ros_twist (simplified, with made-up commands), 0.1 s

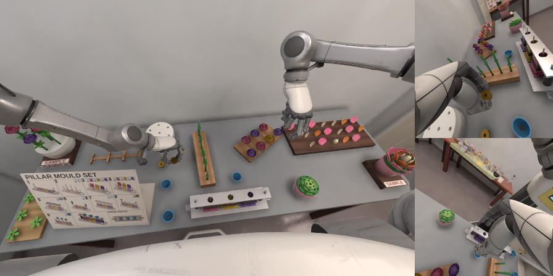R 452 -320 341, 0 0 -100, -100 -1 0, 58, tips 13 14 134, 26 88 136, 7 88 135, -11 44 71. L 473 98 139, -12 -5 -99, -44 90 0, 23, tips 15 -28 134, 26 -67 136, 7 -68 135, -11 -46 60. Base. Head -6 55. Camera 128 -8 785, 56 -6 -82, -11 -99 0

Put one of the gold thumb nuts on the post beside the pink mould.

right_twist: {linear: {x: 0.000, y: -0.004, z: -0.001}, angular: {x: 0.00, y: 0.00, z: 0.00}}
right_gripper: {position: 0.058}
right_thumb: {thumb_x: 0.000, thumb_y: 0.000, thumb_z: 0.000}
right_index: {index_x: 0.000, index_y: 0.000, index_z: 0.000}
right_middle: {middle_x: 0.000, middle_y: 0.000, middle_z: 0.000}
right_ring: {ring_x: 0.000, ring_y: 0.000, ring_z: 0.000}
left_twist: {linear: {x: -0.186, y: -0.139, z: 0.068}, angular: {x: 0.02, y: 0.01, z: 0.81}}
left_gripper: {position: 0.008}
left_thumb: {thumb_x: 0.000, thumb_y: 0.000, thumb_z: 0.000}
left_index: {index_x: 0.000, index_y: 0.000, index_z: 0.000}
left_middle: {middle_x: 0.000, middle_y: 0.000, middle_z: 0.000}
left_ring: {ring_x: 0.000, ring_y: 0.000, ring_z: 0.000}
cmd_vel: {linear: {x: 0.000, y: 0.000}, angular: {z: 0.00}}
head: {pan: 0.00, tilt: 0.00}
